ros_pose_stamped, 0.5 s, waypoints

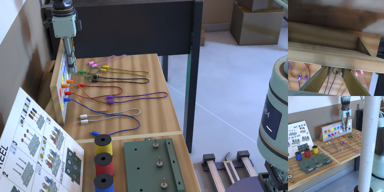R 858 -389 75, 0 0 -100, 2 -100 0, 15. Base. Camera 650 901 766, -6 -83 -56, -100 9 -2
pose: {position: {x: 0.8580, y: -0.3891, z: 0.0751}, orientation: {x: 1.000, y: 0.012, z: 0.000, w: 0.000}}
gripper: {position: 0.0153}
base: {forward: 0.0000, left: 0.0000, turn_left: 0.000}

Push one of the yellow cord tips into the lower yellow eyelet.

pose: {position: {x: 0.8450, y: -0.3931, z: 0.0867}, orientation: {x: 1.000, y: 0.003, z: 0.001, w: 0.001}}
gripper: {position: 0.0222}
base: {forward: 0.0000, left: 0.0001, turn_left: -0.001}
